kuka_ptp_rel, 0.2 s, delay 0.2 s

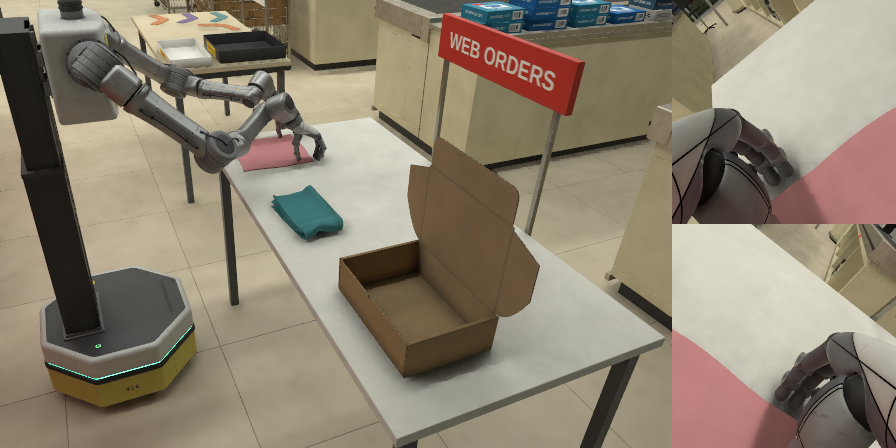R joints 43 20 -44 81 17 -74 53, 743 -110 816, -3 0 -100, 100 -3 -3, 49, tips 13 18 134, 25 84 135, 7 84 135, -11 84 131. L joints 46 23 -49 79 21 -70 53, 752 102 817, -3 0 -100, -100 3 3, 50, tips 13 -18 134, 24 -84 135, 7 -84 135, -11 -84 132. Torso joints 742. Base. Camera 16 -1875 1696, 37 77 -52, 91 -42 3

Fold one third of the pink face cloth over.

R: PTP_REL {A1 0.03, A2 -0.01, A3 0.00, A4 -0.06, A5 0.03, A6 0.02, A7 -0.02}
R: GRIP(42.1)
R: SET_thumb({thumb_x 0.5, thumb_y 5.0, thumb_z -0.1})
R: SET_index({index_x 0.0, index_y -4.2, index_z -0.1})
R: SET_middle({middle_x 0.0, middle_y -3.8, middle_z -0.3})
R: SET_ring({ring_x 0.0, ring_y -5.6, ring_z 0.0})
L: PTP_REL {A1 0.03, A2 -0.01, A3 0.00, A4 -0.06, A5 0.03, A6 0.02, A7 -0.02}
L: GRIP(42.2)
L: SET_thumb({thumb_x 0.9, thumb_y -5.1, thumb_z 0.0})
L: SET_index({index_x -0.2, index_y 5.2, index_z -0.2})
L: SET_middle({middle_x 0.0, middle_y 5.0, middle_z 0.0})
L: SET_ring({ring_x 0.0, ring_y 5.1, ring_z 0.0})
